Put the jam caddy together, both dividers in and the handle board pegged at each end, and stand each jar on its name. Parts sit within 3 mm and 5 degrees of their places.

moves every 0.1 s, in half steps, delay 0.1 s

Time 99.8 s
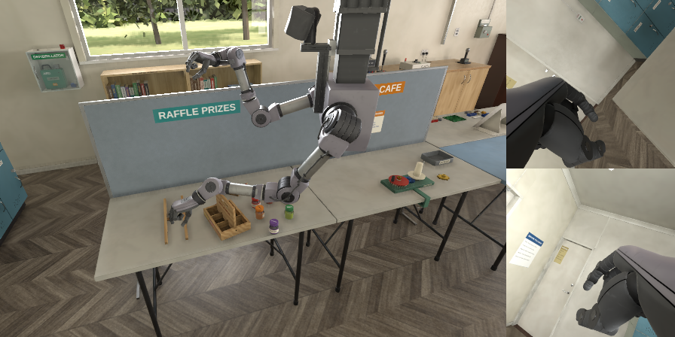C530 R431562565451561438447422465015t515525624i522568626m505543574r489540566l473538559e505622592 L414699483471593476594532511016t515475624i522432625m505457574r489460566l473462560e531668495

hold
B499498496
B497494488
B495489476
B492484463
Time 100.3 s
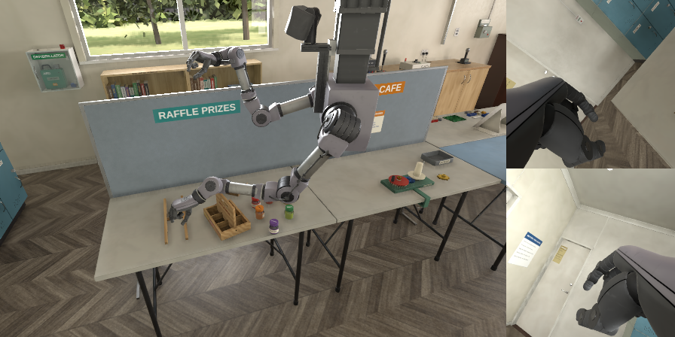C530 R433562570449561439447422467015t515525624i522568626m505543574r489540566l473538559e509622597 L414698489471593477594532509016t515475624i522432625m505457574r489460566l473462560e531668500

B489479452
B487475444
B485471435
R500500500 B483469429
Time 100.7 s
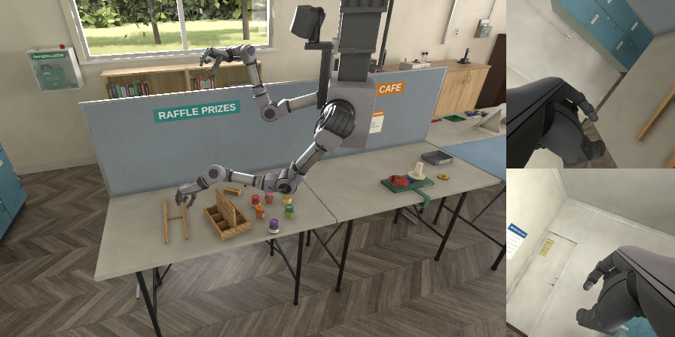C530 R446562602441561447442422475015t515525624i522568626m505543574r489540566l473538559e527622620 L415698525468593481595532494016t515475624i522432625m505457574r489460566l473462560e533668520

B482467425
B482467425
B481467423
B482468427
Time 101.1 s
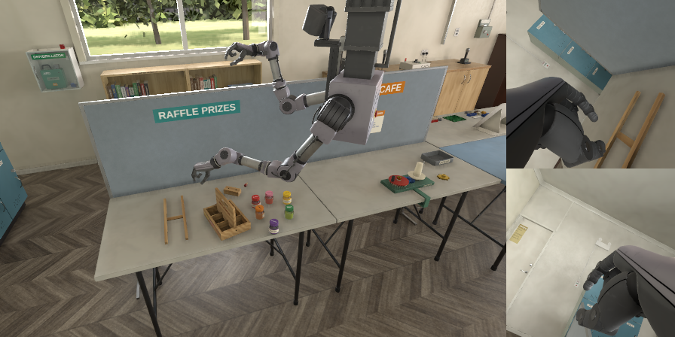C530 R475562646430561462438422489015t515525624i522568626m505543574r489540566l473538559e558622645 L427698578464593489591532473016t515475624i522432625m505457574r489460566l473462560e541668546

B484470431
B486472436
B488476445
B490480456
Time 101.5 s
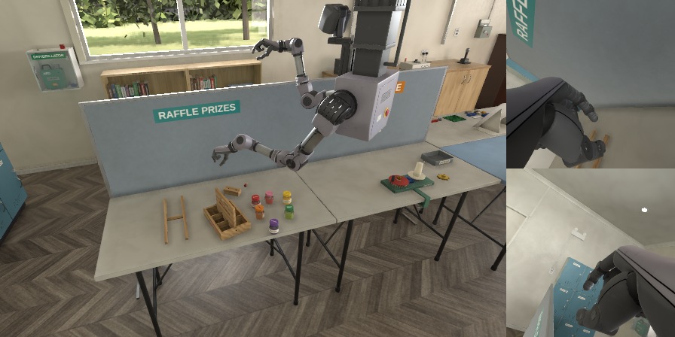C530 R509562679424561477437422502015t515525624i522568626m505543574r489540566l473538559e588622660 L448698623463593496583532455016t515475624i522432625m505457574r489460566l473462560e552668567

B492485467
B495490478
B498496490
hold
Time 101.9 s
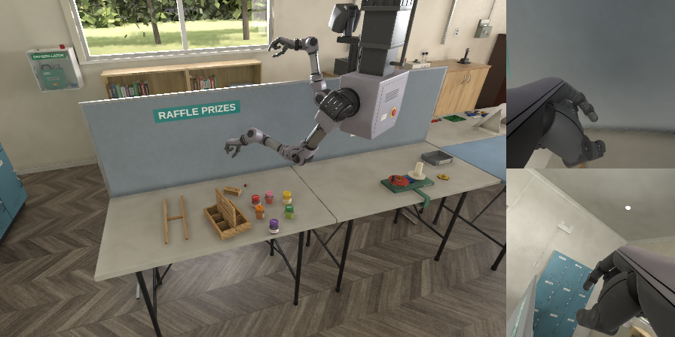C530 R526562692422561484438422508015t515525624i522568626m505543574r489540566l473538559e600622664 L460699641463593500579532448016t515475624i522432625m505457574r489460566l473462560e557668574

hold
hold
hold
hold
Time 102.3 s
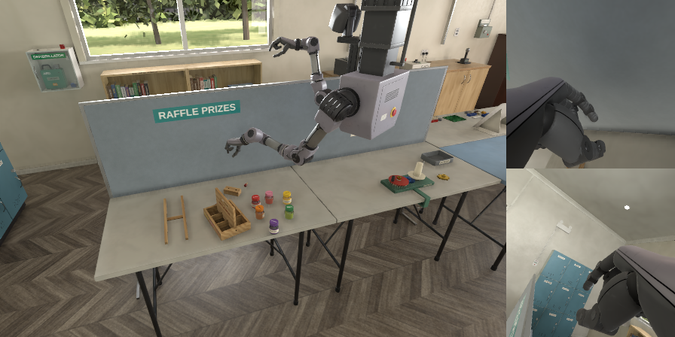C530 R525562691422561484438422508015t515525624i522568626m505543574r489540566l473538559e600622664 L460698640463593500579532448016t515475624i522432625m505457574r489460566l473462560e557668574

hold
L507514495504496496500
L515532492508492488500
L525552485512490481500
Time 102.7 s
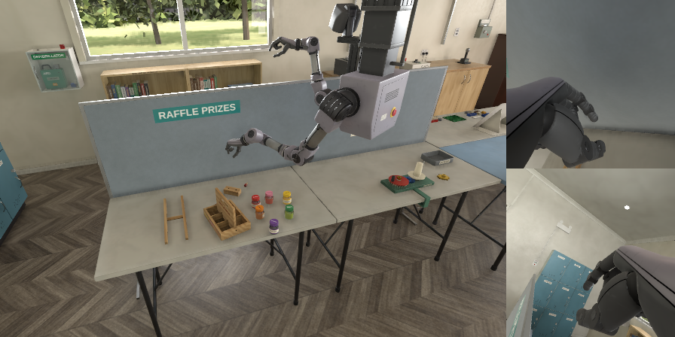C530 R526562691422561484438422508015t515525624i522568626m505543574r489540566l473538559e600622664 L462702639466594502582530451016t515475624i522432625m505457574r489460566l473462560e558668573

L530564482517486475500
L537578477521482471500
L543588477524480468500
L546596474524478465500
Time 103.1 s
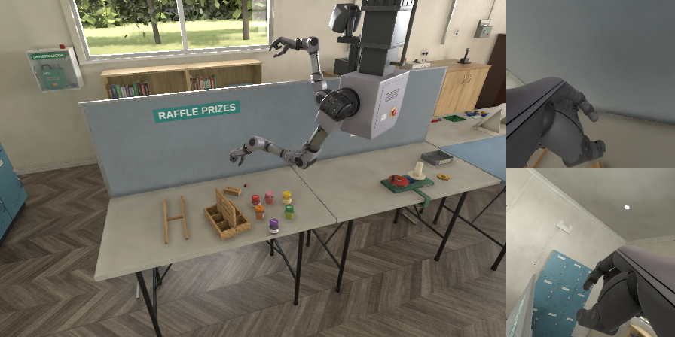C530 R526562691422561484438422508015t515525624i522568626m505543574r489540566l473538559e600622664 L470718636486598514592518465016t515475624i522432625m505457574r489460566l473462560e561672568

L544594473524478465500
L536580479520482472500
L528570485516488479500
L515554492509494487500
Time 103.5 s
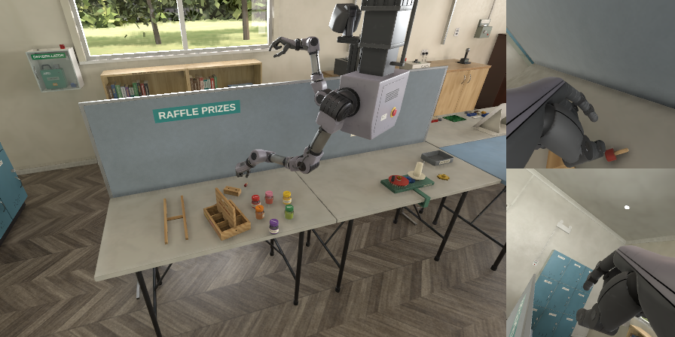C530 R526562691422561484438422508015t515525624i522568626m505543574r489540566l473538559e600622664 L479737631505596528598501480016t515475624i522432625m505457574r489460566l473462560e563674562

L506538497
L500518500
hold
L499500499
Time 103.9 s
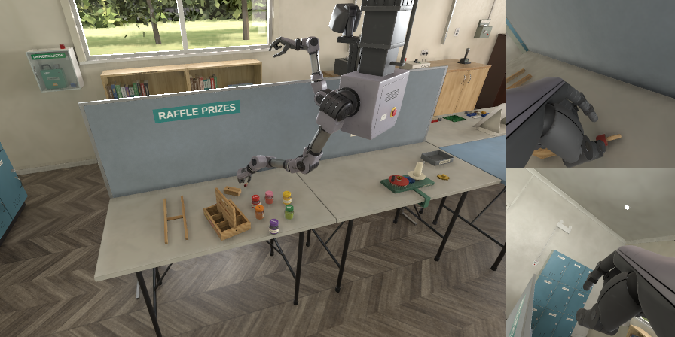C530 R526562691422561484438422508015t515525624i522568626m505543574r489540566l473538559e600622664 L480742631507595529598499481016t515475624i522432625m505457574r489460566l473462560e562674563

hold
L500502500
L501520499500496500500
L501536499
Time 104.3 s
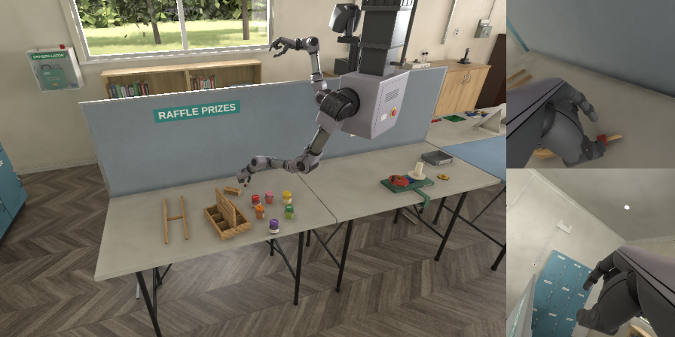C530 R526562691422561484438422508015t515525624i522568626m505543574r489540566l473538559e600622664 L480744631506595529598499482016t515475624i522432625m505457574r489460566l473462560e561673563

L501540499500496500500
L499532499
L500520500
L500506500
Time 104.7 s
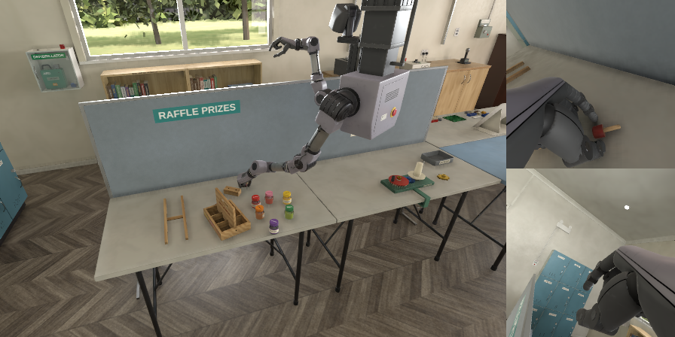C530 R526562691422561484438422508015t515525624i522568626m505543574r489540566l473538559e600622664 L480751630506595529599499484016t515476624i522432625m505457574r489460566l473462560e559672565

hold
Lt500499500
Lt500498500i500501500
Lt500495500i500504500
Lt500491500i499507500
Lt500494500i500505500
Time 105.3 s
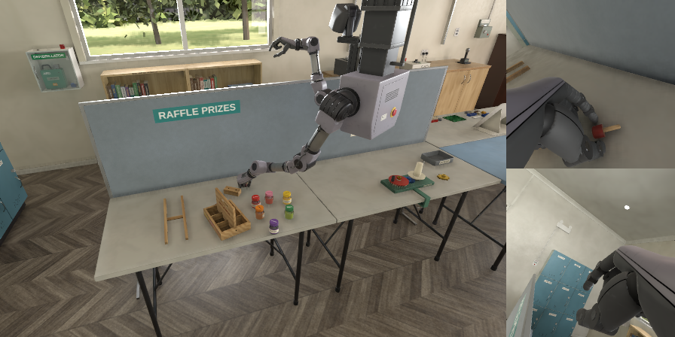C530 R526562691422561484438422508015t515525624i522568626m505543574r489540566l473538559e600622664 L480751630506595529599499484012t515473625i522436625m505457574r489460566l473462560e559672565

Lt500494499i500504499m500500499r500500499l500500499
Lt500490497i499508497m500500497r500500497l500500497
Lt500488497i499510497m500500497
Lm500500497r500500497l500500497
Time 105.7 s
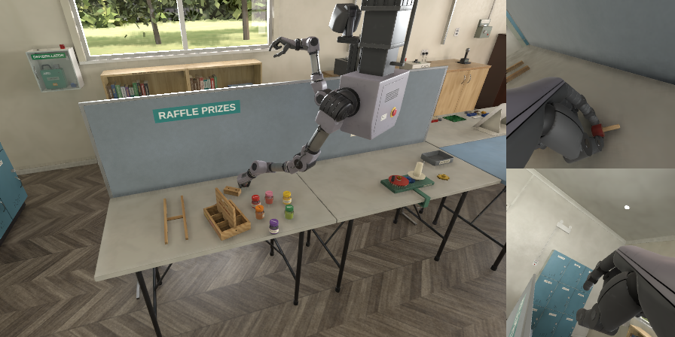C530 R526562691422561484438422508015t515525624i522568626m505543574r489540566l473538559e600622664 L480751631506595529599499484004t515468624i522441624m505457571r489460564l473462557e559672565

L500500500m500500497r500500497l500500498
L501488499t501490497i499509497m500500497l500500498
L501476499m500500497r500500497l500500498
L500468500t502494498i499506498m500500497l500499498
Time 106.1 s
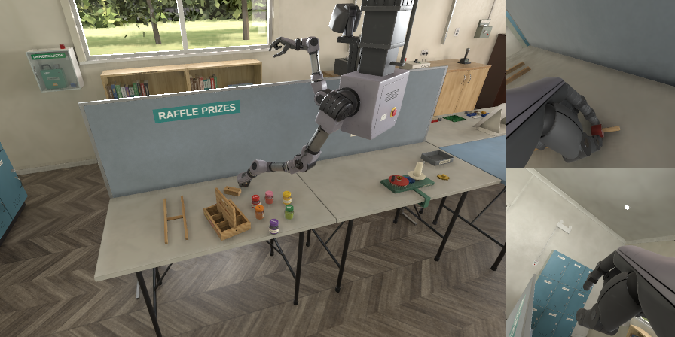C530 R526562691422561484438422508015t515525624i522568626m505543574r489540566l473538559e600622664 L480748630506595529599499484003t514467624i522441625m505457568r489460560l473462555e560673564

L500464500t503497500i500503499m500500497r500499497l500499498
L502456491m500499498r500499499l500499499
L506448478500498497500t502496499m500499500l500499500
L512452446500492492500i500504499
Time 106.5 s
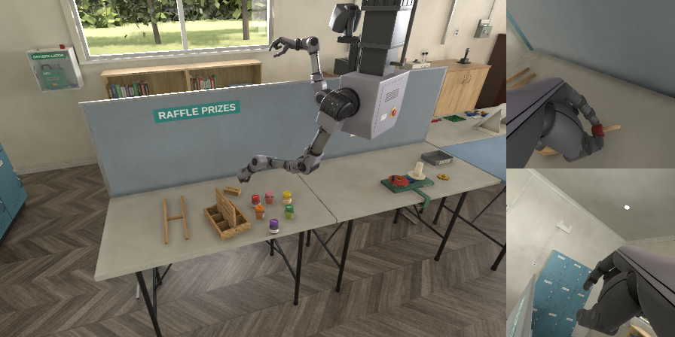C530 R526562691422561484438422508015t515525624i522568626m505543574r489540566l473538559e600622664 L481739628506595529599499484005t516468624i522440625m505456565r488459558l473461553e564675560

L519454417501486484500t500494498i499506498
L527456397499484480500t500493498i499507498r500499499l500500499
L528456390498482479500t500492498i499508497m500500498l500499499
L529458385498482479500t501491498i499509497r500499498l500499498
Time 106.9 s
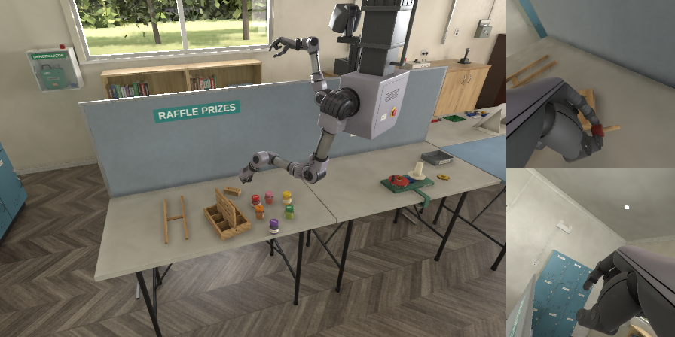C530 R526562691422561484437422508015t515525624i522568626m505543574r489540566l473538559e600622664 L486728608515594530599486496004t515468624i522441625m505456565r488458558l472461552e569679542

L530464384499482477500t502490498i499510497
L529474383499480477500
L527482381499478477500t503489497m500499499
L526490380500478476500i499510496
